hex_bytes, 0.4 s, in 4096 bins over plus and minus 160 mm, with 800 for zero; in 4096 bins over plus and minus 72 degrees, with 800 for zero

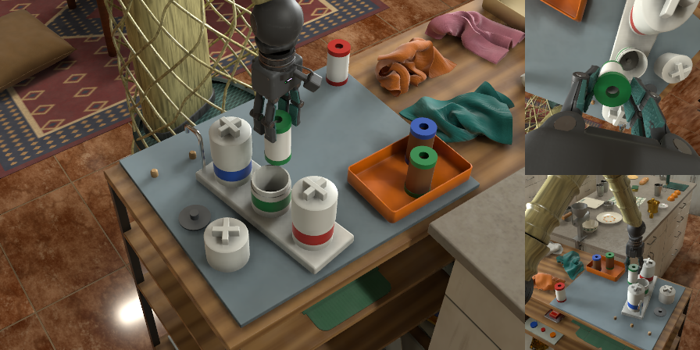R 8 925 984, -1 100 1, -71 0 -70, 51. Camera 1940, -2 74 67, 100 2 0

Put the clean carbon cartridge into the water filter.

9219E38138008008009C6
